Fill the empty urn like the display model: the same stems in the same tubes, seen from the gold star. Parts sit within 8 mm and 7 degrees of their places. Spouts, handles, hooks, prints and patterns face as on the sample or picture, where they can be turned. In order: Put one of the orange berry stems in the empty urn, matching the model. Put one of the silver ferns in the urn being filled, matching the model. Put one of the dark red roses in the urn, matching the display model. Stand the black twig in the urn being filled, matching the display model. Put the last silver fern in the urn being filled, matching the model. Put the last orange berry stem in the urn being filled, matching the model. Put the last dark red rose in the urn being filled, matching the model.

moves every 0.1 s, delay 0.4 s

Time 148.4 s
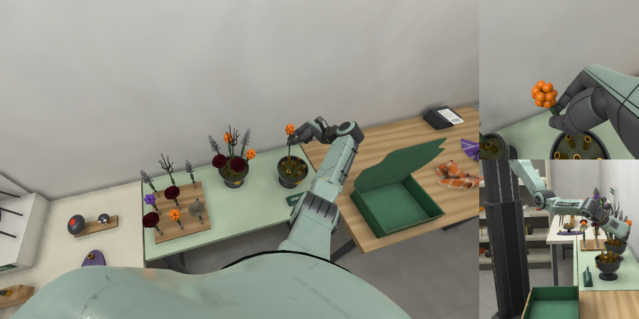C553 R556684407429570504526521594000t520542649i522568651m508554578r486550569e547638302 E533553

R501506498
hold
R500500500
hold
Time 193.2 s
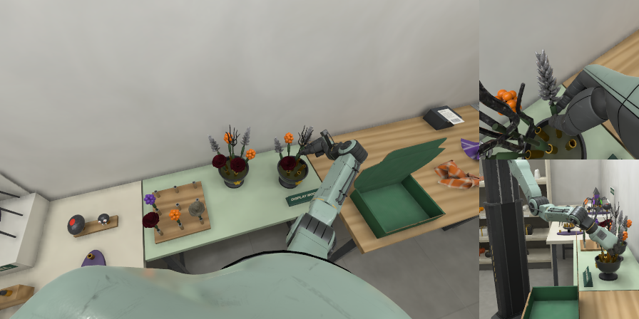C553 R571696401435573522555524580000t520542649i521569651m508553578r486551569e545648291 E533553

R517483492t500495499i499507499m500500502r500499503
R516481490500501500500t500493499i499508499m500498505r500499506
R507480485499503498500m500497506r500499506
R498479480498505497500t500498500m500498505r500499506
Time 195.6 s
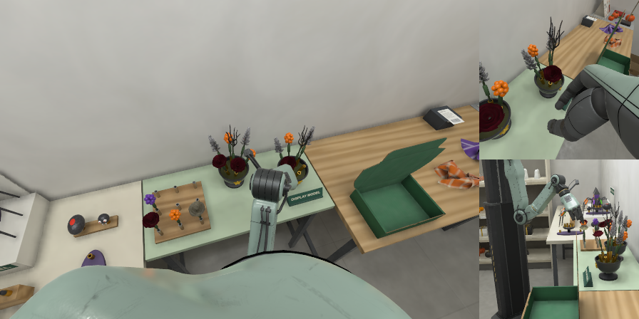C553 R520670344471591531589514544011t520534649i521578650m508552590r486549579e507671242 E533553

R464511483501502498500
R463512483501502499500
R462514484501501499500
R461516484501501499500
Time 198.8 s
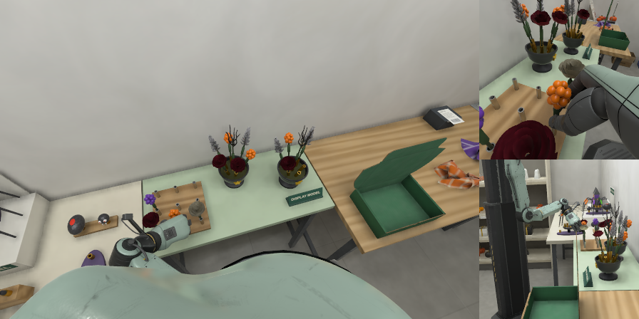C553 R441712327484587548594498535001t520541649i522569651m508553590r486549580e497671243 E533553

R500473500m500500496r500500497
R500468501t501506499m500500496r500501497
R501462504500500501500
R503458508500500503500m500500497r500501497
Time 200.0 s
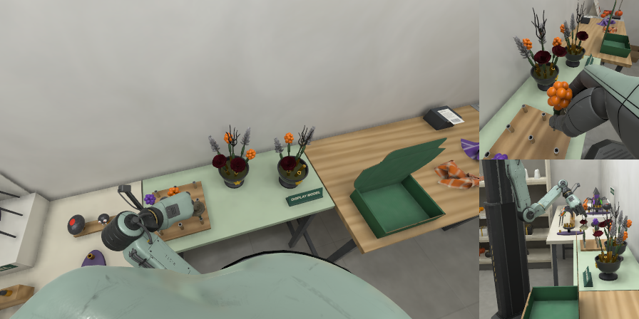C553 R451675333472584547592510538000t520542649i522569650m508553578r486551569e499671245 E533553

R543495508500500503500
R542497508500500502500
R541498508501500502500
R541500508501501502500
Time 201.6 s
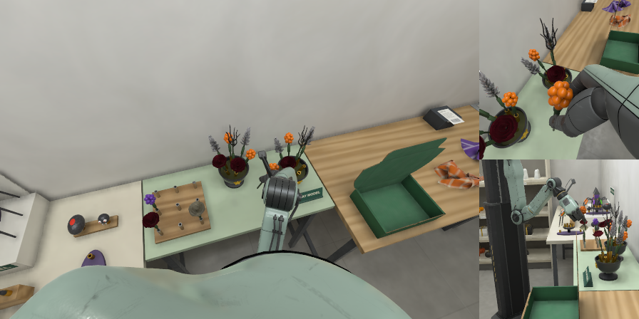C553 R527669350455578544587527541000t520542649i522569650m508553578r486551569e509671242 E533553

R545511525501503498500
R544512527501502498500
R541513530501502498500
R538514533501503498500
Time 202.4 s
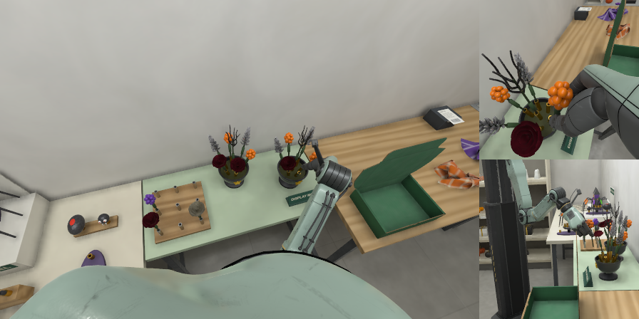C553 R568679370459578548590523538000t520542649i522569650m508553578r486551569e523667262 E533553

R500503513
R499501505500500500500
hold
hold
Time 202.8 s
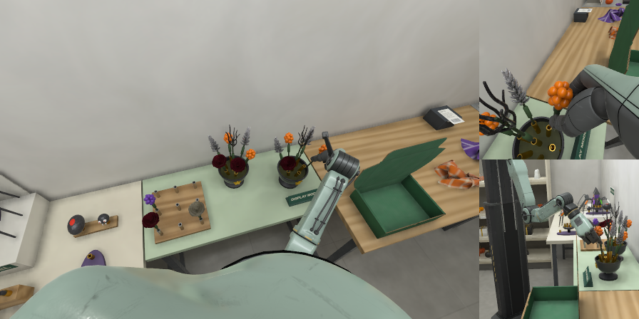C553 R579684384461577550591523536000t520543648i522569650m508553578r486551569e530662273 E533553

R498502501500500499500
R497504501499500498500
R497507501
R497508500
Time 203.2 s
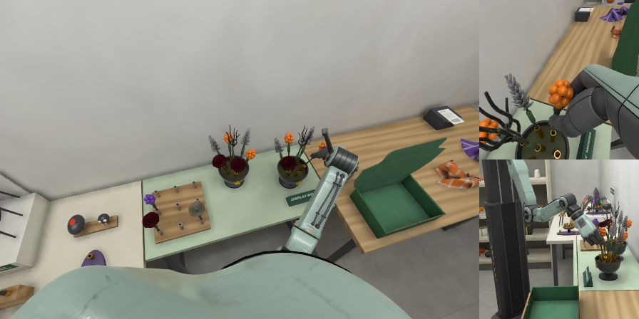C553 R579684386460577550590523536000t521542648i522569650m508553578r486551569e531662274 E533553

R498506500
hold
hold
hold
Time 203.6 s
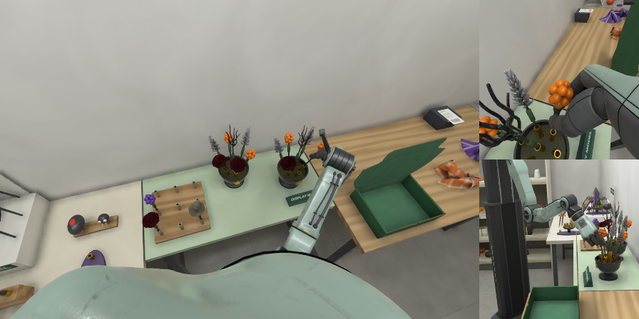C553 R579686387462578550591522536000t521542648i522569650m508553578r486551569e530662274 E533553

R499505500
R497511501
R495515501
R495515501
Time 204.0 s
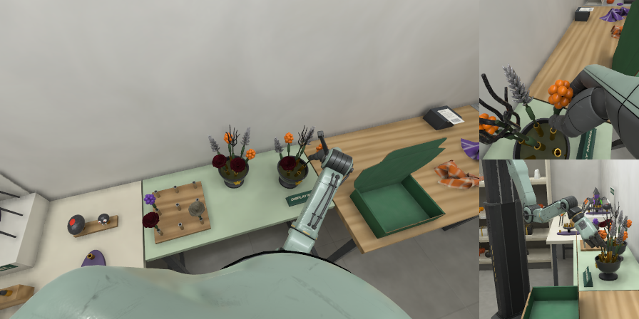C553 R578688387462578550591522536000t521542648i522569650m508553578r486551569e529662273 E533553

R496513500
R498509499t501505499i500496499
Rt500502500i500499500
Rt500499500i500501500
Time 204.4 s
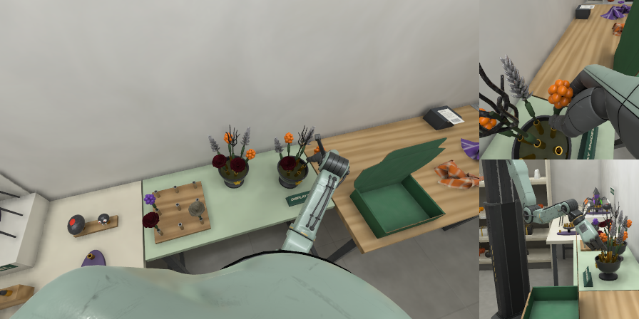C553 R576694387462578550591522536000t521542648i522569650m508553578r486551569e528663272 E533553

R500500499
R501499497t500499500i500501500
R505494492t500499500i500501500
R508489486t500497500i500503500
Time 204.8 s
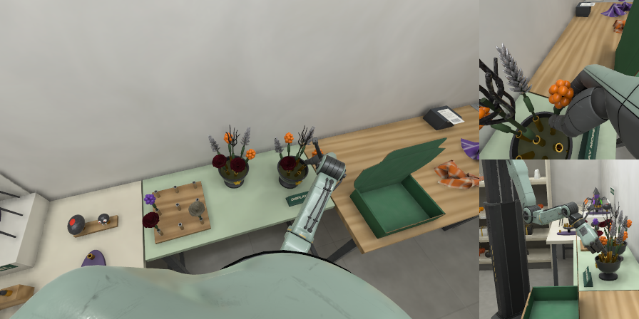C553 R576696387462578550591522536001t520542649i522570650m508553578r486551569e527663272 E533553

R509488483t500494500i499506500m500500502r500499503
R506488481499500499500i499506500m500498505r500499506
R493491479498500498500t499496500m500498506r500498508
R479493478498501498500m500498505r500499506
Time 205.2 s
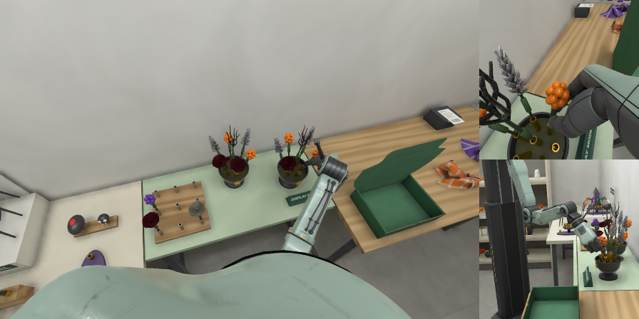C553 R577694384462578550591522535002t520541649i522571650m508553578r486551569e528664270 E533553

R466494476497502497500m500499504r500499504
R458494474495502496500m500500503r500500502
R453495474495502496500m500500503
R452495476495501497500m499501502r500500501
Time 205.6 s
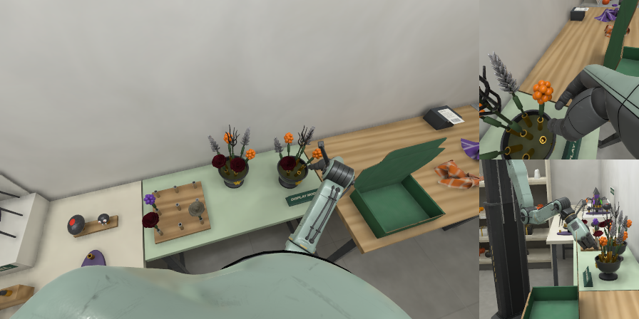C553 R575689374464580549592520534010t520535649i521577650m508551584r487549577e524666264 E533553

R452495477495501498500m499501502
R451496477496501498500
R451497477496501498500m500501502
R451497478497501498500m500501501
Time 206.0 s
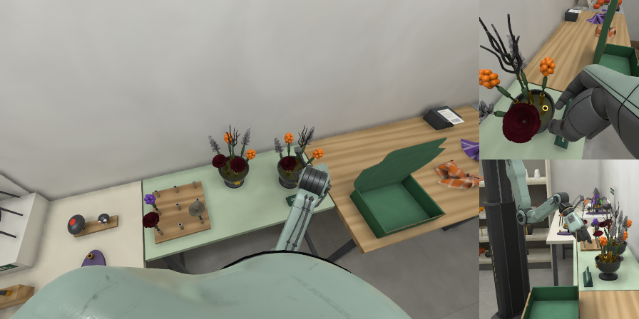C553 R559687364471584545594517530010t520535649i521578650m508551587r487549579e516669255 E533553

R450498479497500498500
R450499479497500498500
R451499479
R452500479499499499500
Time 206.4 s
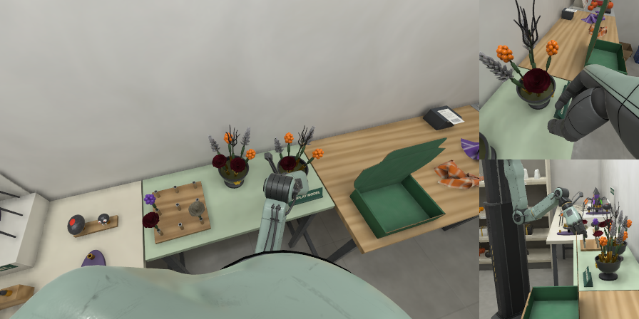C553 R535685352476588541596514526011t520535649i521578650m508552589r487549579e508671242 E533553

R453501480
R454501481500499500500
R455502481500498500500
R455503481500498500500
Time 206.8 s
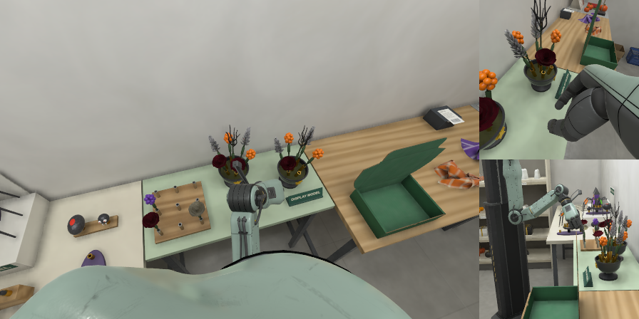C553 R514685343479590539596511525011t520535649i521578650m508552589r487549579e508671233 E533553

R454504481501498500500
R454505482502498500500
R454505482502497501500
R453506482503497501500
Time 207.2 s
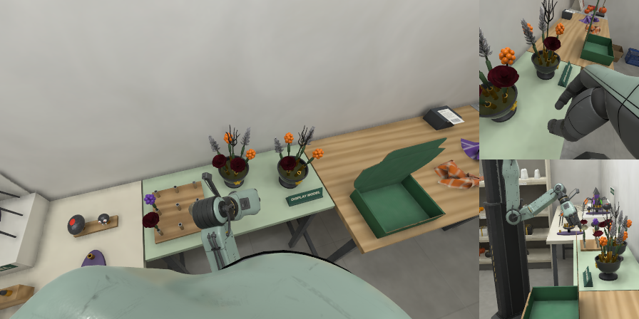C553 R497685335480590539596510526011t520535649i521578650m508552589r487549579e510671230 E533553

R452507481503497501500
R450509481504496501500
R449510481505496501500
R450512481505496500500
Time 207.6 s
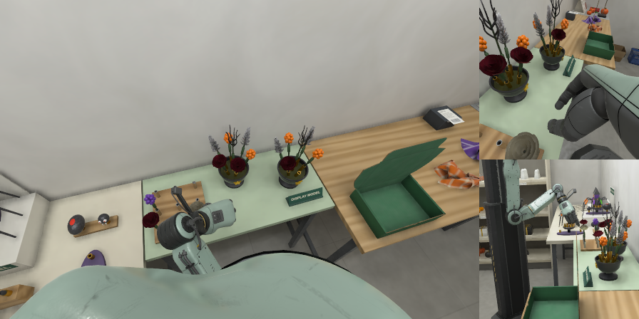C553 R478687327480588542595508529011t520535649i521578650m508552589r487549579e513671231 E533553

R450514483506496500500
R450517484507495501500
R450520486507495501500
R454523490506495500500
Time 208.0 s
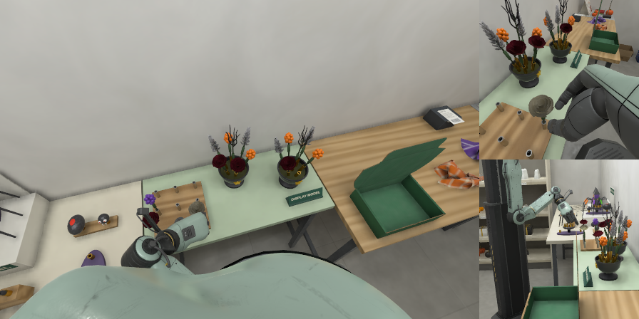C553 R457690319478585548594505534011t520535649i521578650m508552589r487549579e511671235 E533553

R460525495506495500500
R470523502504496500500
R480519509502498499500
R487516514
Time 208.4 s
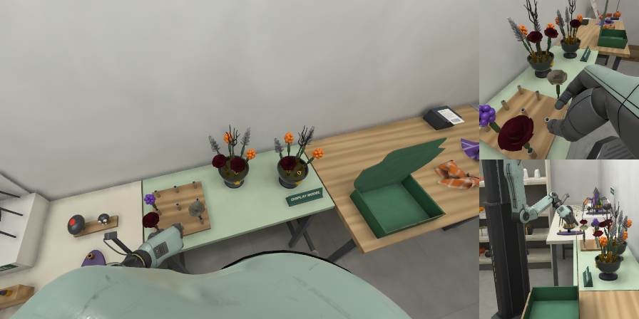C553 R435698313476579556592501539011t520535649i521578650m508552589r487549579e504671239 E533553

R491514516t500502500i500498500
R493512516t500503499i500497499
R494509512t500500501i500499500
R497505506t500501500i500499500
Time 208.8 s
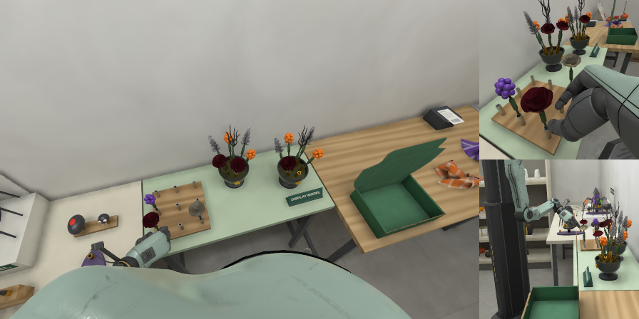C553 R424707315475576560590496543011t520535649i521578650m508552589r487549580e495670241 E533553

Rt500503499i500496499m500500498r500500499
Rt500501500i500499500m500500501r500500501
Rm500500501
Rt500500501i500500501m500500501r500500501
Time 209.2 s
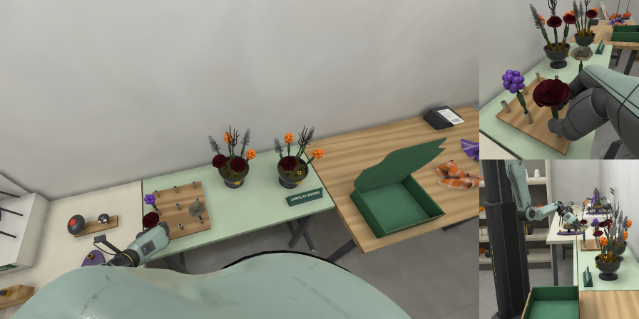C553 R421712321475577559590497543009t520536649i521576650m508552589r487549580e491670243 E533553

Rt500504500i500496500
Rt500505500
Rt500506500i501495500
R500500500t500505500i501496500
Rt500501500i500499500
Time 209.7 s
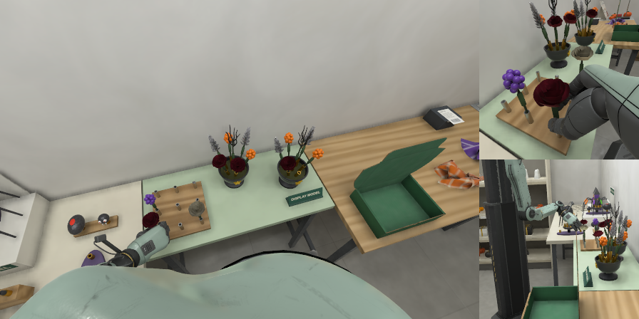C553 R421712321474577559590497543008t520537649i521575650m508552590r487548580e490670243 E533553

Rt500503498i500496498m500500499r500500498
Rt500506498i500494498m500500496r500500496
R500497500
R500488500t501507498m500500496r500500496
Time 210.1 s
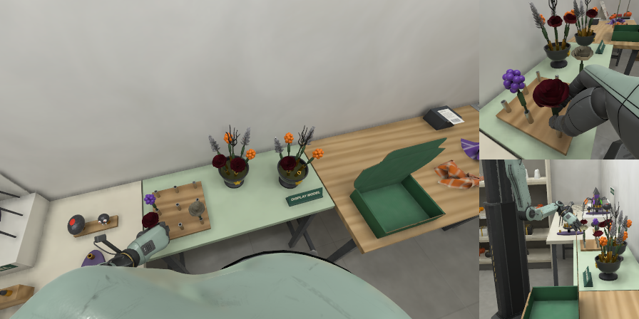C553 R421712321474577559590497543000t520542649i522570651m508552590r487548580e490670243 E533553

R500478500i501494498m500500496r500500497
R500471500m500500496r500500497
R502466501m500500496r500500497
R509463503501500501500
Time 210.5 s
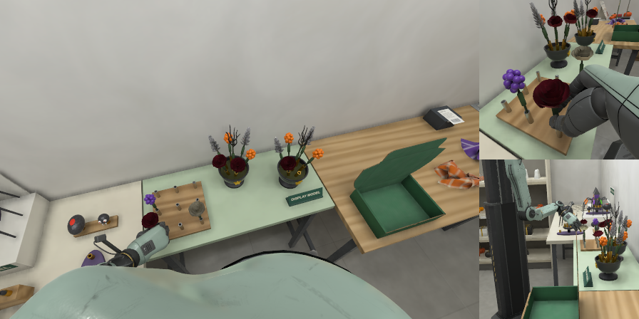C553 R421712321474577559590497543000t519543649i521569650m508553587r487549577e491670243 E533553

R518462506m500500496r500501497
R527461508500500501500
R534463510498500501500
R539468511497500501500m500501499r500502498
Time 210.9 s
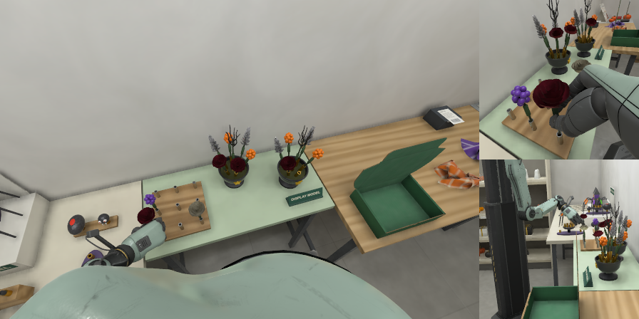C553 R421699321474577559590497543000t519543648i522569650m508553582r487549573e490670244 E533553

R542472512497501501500
R545476513497501501500
R547480513497501500500
R548483513497501500500
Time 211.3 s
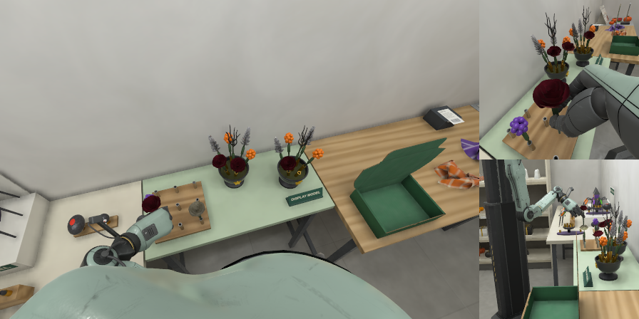C553 R434681325472577557590500544000t519543648i522569650m508553578r487550570e498671242 E533553

R549486513498501500500
R549489514499501500500
R549492514499501500500
R548494513499501500500
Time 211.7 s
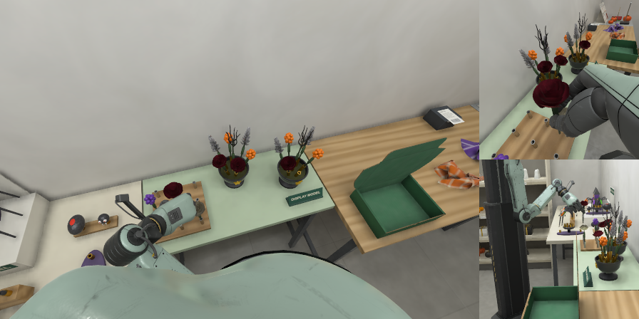C553 R451672330471580553590504544000t519543648i522569650m508554578r487551569e503671241 E533553

R547496512
R545498512
R544500513501501500500
R543501513
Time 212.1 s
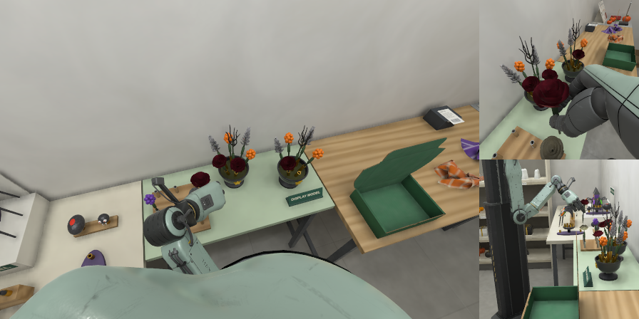C553 R473667336470581550590506543000t519543648i522569650m508554578r487551569e508671237 E533553

R543502512502501500500
R543504512503500500500
R543505513503500500500
R543506513504501500500
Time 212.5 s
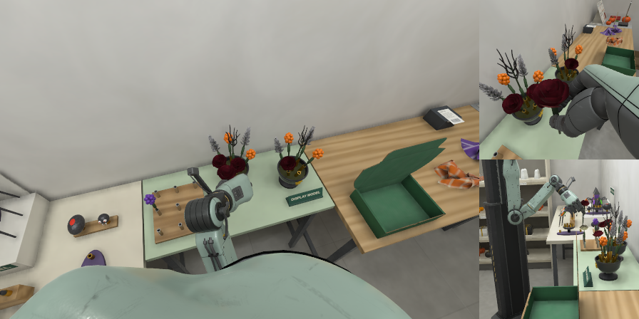C553 R495665342470581550590507543000t519543648i522569650m508554578r487551569e509671232 E533553

R544507514504501500500
R545509514505500500500
R546510516506500500500
R548512516506500500500
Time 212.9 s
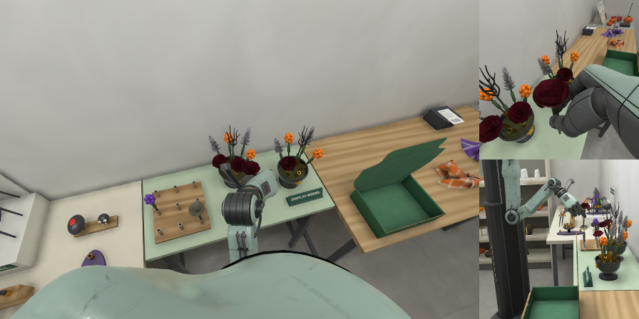C553 R512666346469580552590507544000t519543648i522569650m508554578r487551569e508671230 E533553

R549514517507499500500
R548517518508499500500
R547518520509499500500
R545520521510499500500
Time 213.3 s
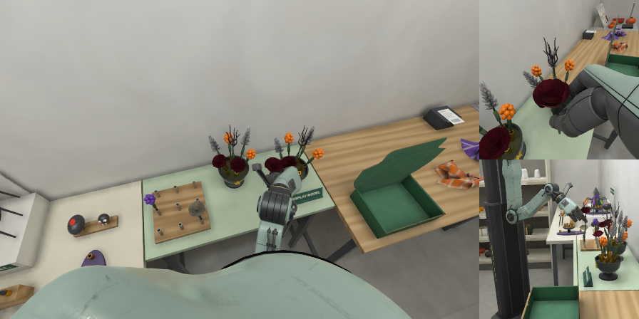C553 R531669352468576557589504545000t519543648i522569650m508554578r487551569e506671231 E533553

R540520521511499501500
R534520521510500501500
R525517519508500501500
R515513516505500501500
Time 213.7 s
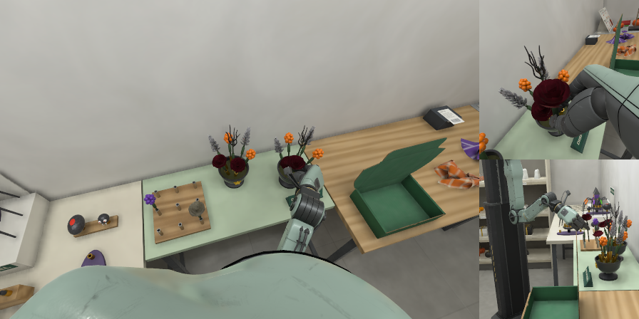C553 R552676361465569564588499548000t519543648i522569650m508554578r487551569e507671237 E533553

R506508509
R502503503501501500500
Rt502506499
hold
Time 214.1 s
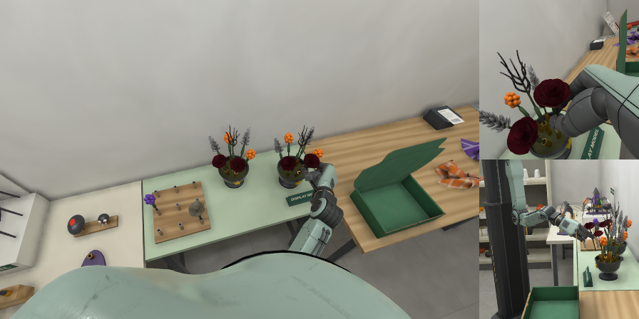C553 R566683370463559572586494550000t519543648i522569650m508554578r487551569e512671244 E533553

hold
R499502501
R499505502501500500500
R498508502
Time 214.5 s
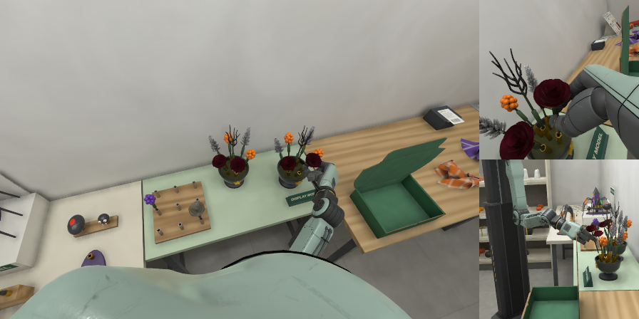C553 R568685372463557573587493549000t520543649i522569650m508554578r487551569e513671245 E533553

R498509502
R499506502
hold
hold
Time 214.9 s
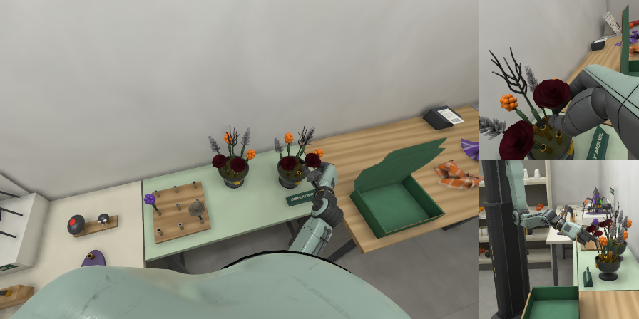C553 R568686372463556574587492549000t520543649i522569650m508554578r487551569e513671245 E533553

R500500500
hold
R500505501
R499511503
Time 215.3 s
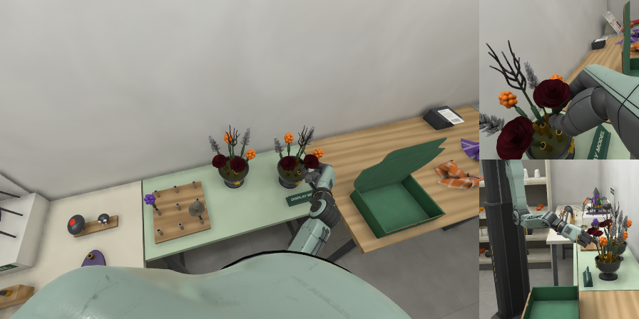C553 R568688373463556574587492549000t520543649i522569650m508554578r487551569e513671245 E533553

R499514504
R499515504
R499513503
R499509502t501505499i501495499
R500504501t500502499i500498499
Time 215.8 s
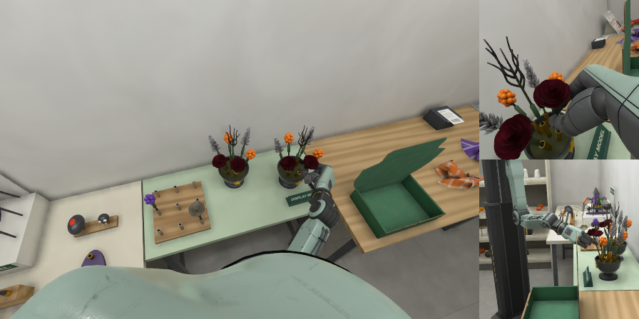C553 R567691374463556574587492549000t520543649i522569650m508554578r487551569e513671246 E533553

R500502500t500499500i500501500
R500501499
R501501498t500499500i500501500
R504498494t500499500i500501500
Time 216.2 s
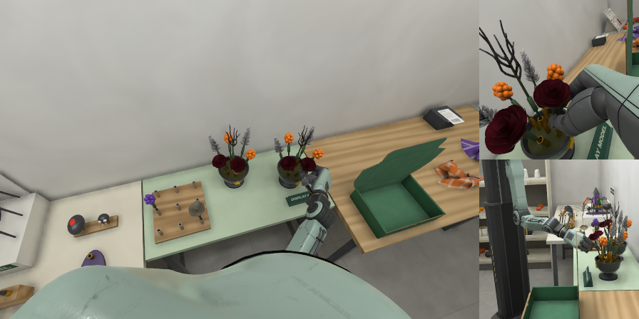C553 R567696375463556574587492549000t520543649i522569650m508554578r487551569e513671246 E533553

R507495488t500497500i499503500
R509493482t500494500i499506500m500500502r500499502
R511491479t500499500i500501500m500501504r500498506
R512489478t500497500i500503500m500499507r500497508
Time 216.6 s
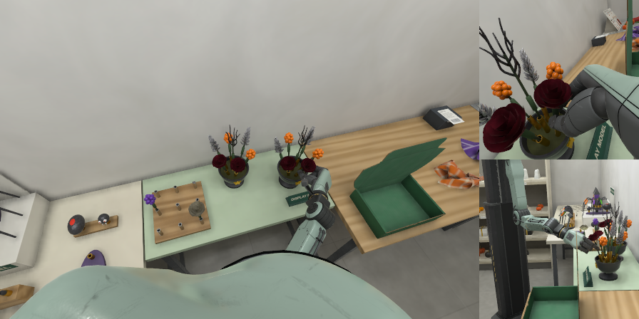C553 R567696375463556574587492549002t520541649i522571650m508554578r487551569e513671246 E533553

R512488476t499496500i499505500m500500505r500498507
R513487474t499492500i498509500r500499505
R513485473t500489500i499511500m500500503r500500503
R511487477t500490500i499509500m500500503
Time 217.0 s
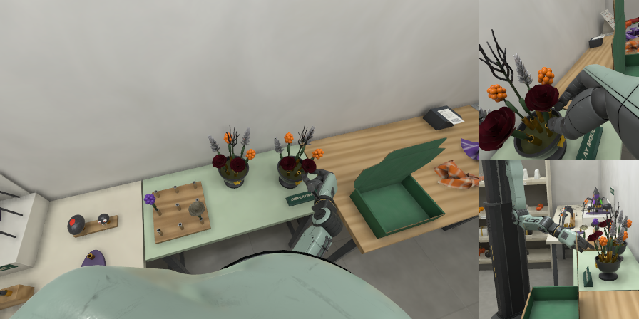C553 R572693367463556574587492549008t520537649i521574650m508554581r487550572e511671242 E533553

R508491483
R504495491t500497500m500500502
hold
Rm500499501
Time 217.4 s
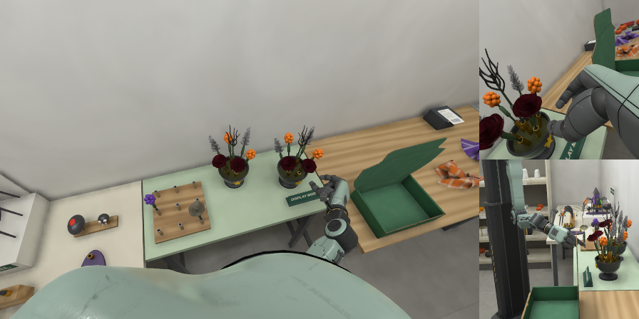C553 R577688356463556574587492549019t519530649i520582650m508554585r487548579e509671240 E533553

Rm500499501
hold
hold
hold
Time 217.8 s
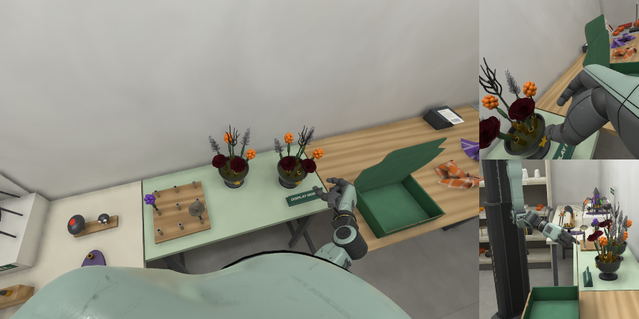C553 R579685352463556574587492549028t519524649i520588650m508553588r487548579e509671239 E533553

hold
hold
hold
hold
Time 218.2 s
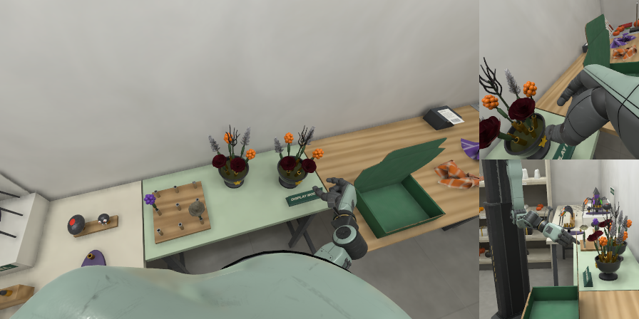C553 R579685352463556574587492549027t519524649i520588650m508553589r487548579e509671239 E533553

hold
hold
hold
hold
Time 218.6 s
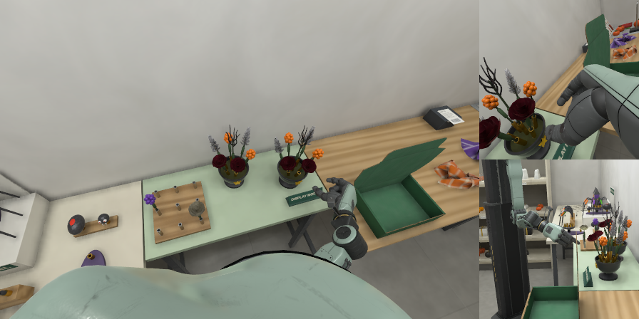C553 R579685352463556574587492549027t519524649i520588650m508553589r487548579e509671239 E533553

done
